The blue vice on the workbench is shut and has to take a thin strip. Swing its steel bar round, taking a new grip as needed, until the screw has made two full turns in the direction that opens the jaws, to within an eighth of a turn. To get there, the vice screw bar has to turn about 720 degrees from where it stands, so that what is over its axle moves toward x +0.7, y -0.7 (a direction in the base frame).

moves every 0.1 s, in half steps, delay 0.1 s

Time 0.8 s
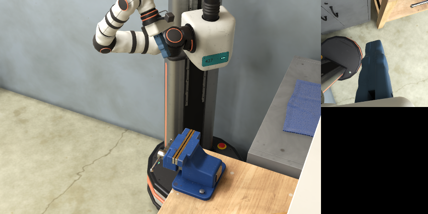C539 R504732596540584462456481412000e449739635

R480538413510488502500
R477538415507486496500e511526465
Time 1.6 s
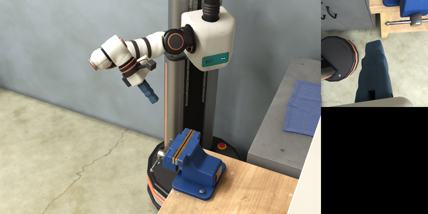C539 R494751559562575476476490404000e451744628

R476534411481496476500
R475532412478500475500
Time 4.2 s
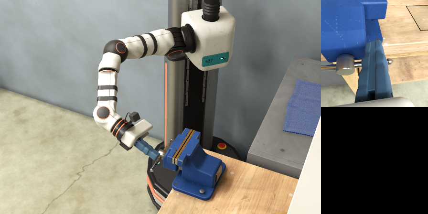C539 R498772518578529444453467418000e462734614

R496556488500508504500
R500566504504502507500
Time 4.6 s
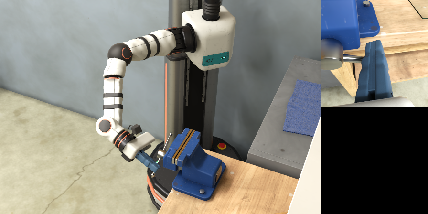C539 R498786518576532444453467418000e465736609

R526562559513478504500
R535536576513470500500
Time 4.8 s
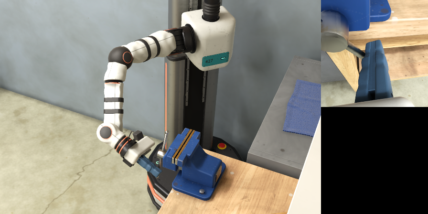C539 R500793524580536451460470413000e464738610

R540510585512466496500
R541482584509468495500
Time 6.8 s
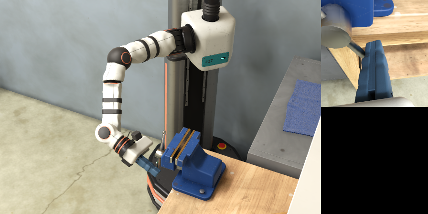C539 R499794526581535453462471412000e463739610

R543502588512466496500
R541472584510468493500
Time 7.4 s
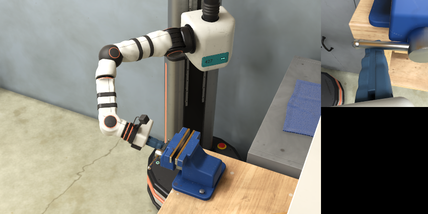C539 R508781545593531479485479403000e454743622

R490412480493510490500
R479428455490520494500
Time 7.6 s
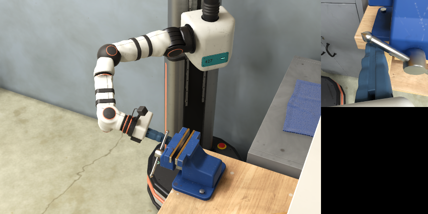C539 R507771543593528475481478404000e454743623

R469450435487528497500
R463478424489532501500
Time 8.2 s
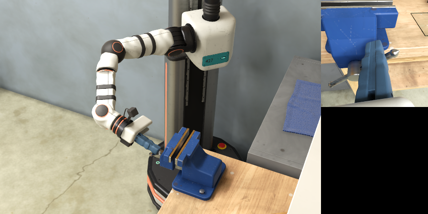C539 R497770521579526445453468418000e459736617

R486540478501510506500
R494524489500506504500
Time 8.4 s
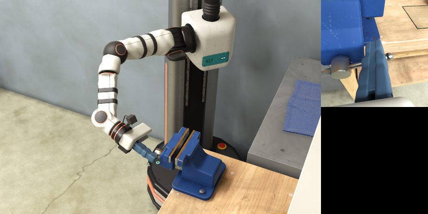C539 R495774519577528442451467419000e461736614

hold
R501500502
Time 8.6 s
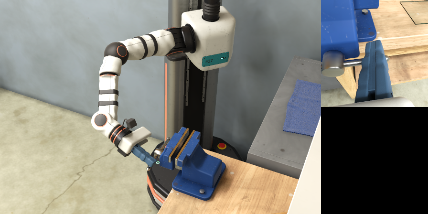C539 R495776518576528441450466420000e461736614

hold
R498494505502500504500
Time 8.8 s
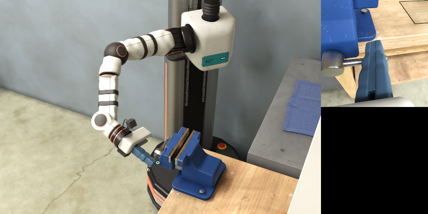C539 R494776518576528441450466420000e461736614

R490482519507496510500
R475468535514492518500
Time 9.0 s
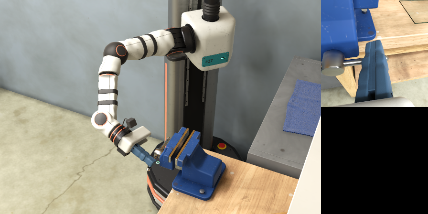C539 R493774519575532443453467419000e459736616

R462454549521488527500
R455444557526486534500
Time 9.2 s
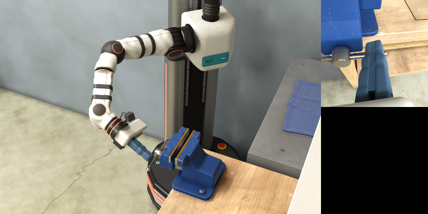C539 R489769524574543448459468414000e457736619

R458436558530486536500
R464430552529486535540
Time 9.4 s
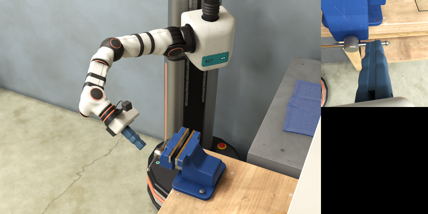C539 R484762530569558457467472410000e458732620

R476434541525486530540
R486448530519490524540
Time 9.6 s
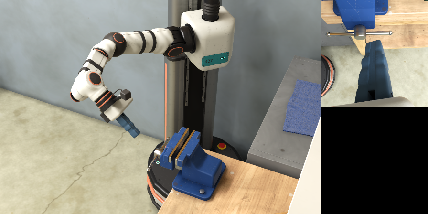C539 R480755535564569466475478406013e461726618

R496472518512494514540
R502490508505496504540
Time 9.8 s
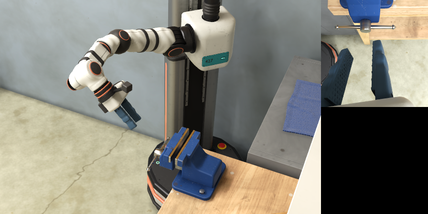C539 R479751536560574471478481404053e464724616

R504498503501498502540
R503500501500500500527
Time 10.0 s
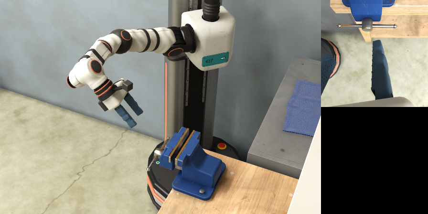C539 R479751536560575472479481404092e465723616

hold
hold
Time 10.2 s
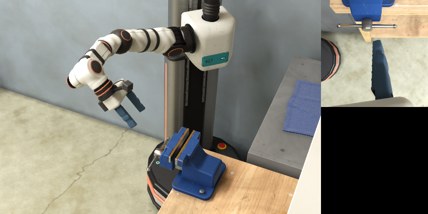C539 R479751536560574472479481404096e465724615

hold
hold
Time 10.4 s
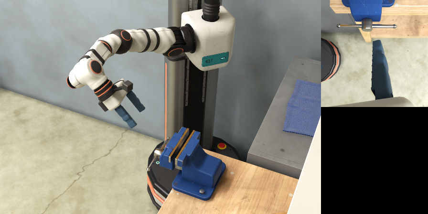C539 R479751536560574472479481404096e465724616

hold
hold
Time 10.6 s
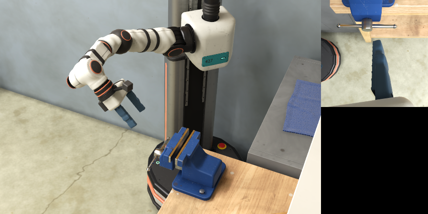C539 R479751536560574472479481404096e465724616

hold
hold
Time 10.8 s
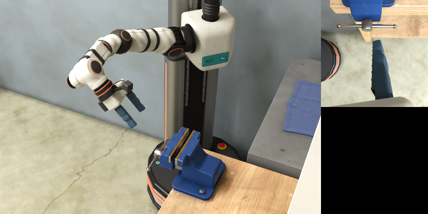C539 R479751536560574472479481404096e465724616

done
